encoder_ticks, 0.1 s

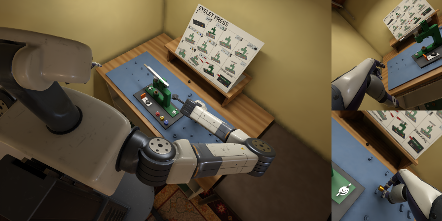R joints 60 59 -93 116 23 -71 93, 497 -264 86, 0 0 -100, 95 -31 0, 0, tips 15 38 125, 16 56 126, 6 44 68, -10 40 61, -21 39 55. L joints -30 52 21 138 50 -48 9, 420 300 221, 32 -12 -94, -88 32 -34, 71, tips 15 12 123, 15 -105 123, 6 -44 74, -10 -41 66, -22 -40 59. Torso joints 745. Base. Camera -52 -281 961, 49 16 -86, 39 -92 5
2728,2714,995,3372,2311,1244,3111,0,15,38,125,16,56,126,6,44,68,-10,40,61,-21,39,55,1707,2644,2287,3619,2614,1504,2155,71,15,12,123,15,-105,123,6,-44,74,-10,-41,66,-22,-40,59,745,0,0,2048

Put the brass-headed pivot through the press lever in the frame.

2767,2713,981,3459,2330,1269,3000,0,16,48,121,17,46,122,6,44,66,-10,40,59,-21,39,53,1708,2645,2286,3618,2615,1503,2155,71,15,12,123,15,-105,123,6,-44,74,-10,-41,67,-21,-40,59,744,0,0,2048
